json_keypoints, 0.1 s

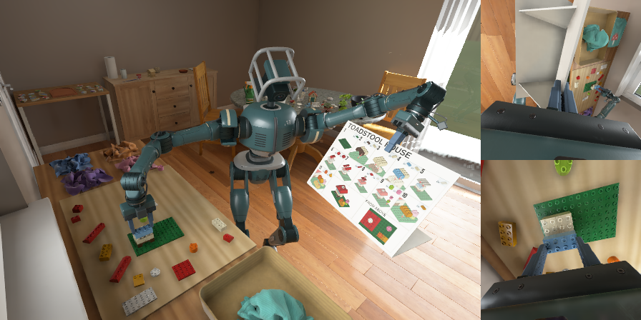R 462 -580 97, 0 0 -100, -45 89 0, 57. L 542 279 430, 13 -48 -87, 24 -83 50, 3. Base. Camera 1244 -352 828, -85 15 -50, 15 99 3
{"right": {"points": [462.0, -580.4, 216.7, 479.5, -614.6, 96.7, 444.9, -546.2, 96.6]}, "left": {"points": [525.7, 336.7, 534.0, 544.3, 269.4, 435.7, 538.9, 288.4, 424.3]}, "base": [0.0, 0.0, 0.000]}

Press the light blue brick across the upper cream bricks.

{"right": {"points": [461.6, -579.9, 210.7, 477.1, -609.7, 90.9, 447.3, -551.1, 90.5]}, "left": {"points": [525.1, 337.1, 534.7, 543.6, 270.6, 436.0, 538.9, 287.2, 426.0]}}
